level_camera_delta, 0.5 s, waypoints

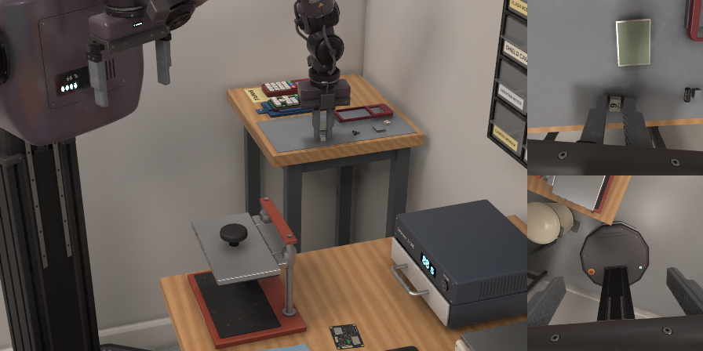R -207 523 1267, 0 100 0, -71 0 -71, 110. L 127 861 1807, 0 100 0, 99 0 14, 17. Base. Camera 880, 0 47 88, 100 1 0

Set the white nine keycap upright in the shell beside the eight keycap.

R500500500500500500500 L500500500500500500491 B500500500
